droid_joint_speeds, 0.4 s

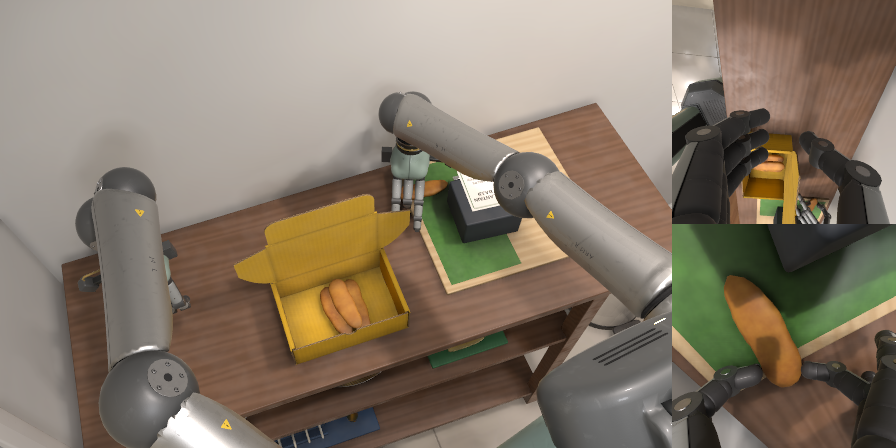R joints 88 1 -141 22 -67 52 -21, 697 -213 18, -10 7 -99, -77 62 12, 35, tips 0 -29 129, 23 92 137, 0 24 131, -23 88 140. L joints 121 27 -134 62 -76 42 -74, 653 314 234, -2 -9 -100, 97 -23 0, 31, tips 0 25 145, 23 -23 146, 0 -23 146, -23 -23 146. Torso joints 713. Base. Camera 70 283 1226, 46 -23 -86, -54 -84 -6

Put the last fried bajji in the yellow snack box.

[0.13, 0.12, 0.17, 0.20, -0.13, -0.17, -0.34, 0.59, 0.000, -0.014, 0.005, 0.000, 0.020, -0.015, 0.000, 0.021, 0.003, 0.000, 0.030, -0.022, 0.00, 0.00, 0.00, 0.00, 0.00, 0.00, 0.00, 0.76, 0.000, 0.000, 0.000, 0.000, 0.000, 0.000, 0.000, 0.000, 0.000, 0.000, 0.000, 0.000, 0.000, 0.000, 0.000, 0.000]
